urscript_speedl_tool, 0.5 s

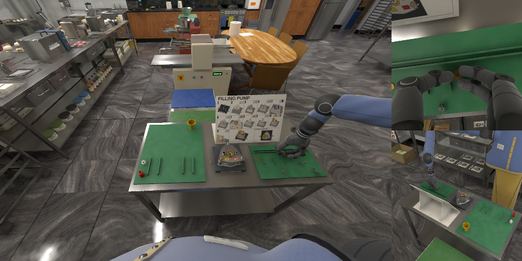R 526 701 456, 0 100 0, 99 0 -15, 8, tips 0 -18 159, 15 13 160, -15 13 160. Base. Camera 724, 0 73 68, 100 1 0

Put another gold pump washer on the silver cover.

speedl(in_tool([-0.001, 0.000, -0.018, 0.00, 0.00, 0.00]), a=5)
rq_move(255)
set_thumb([0.000, 0.000, 0.000])
set_index([0.000, 0.000, 0.000])
set_middle([0.000, 0.000, 0.000])
set_base([0.000, 0.000, 0.000])
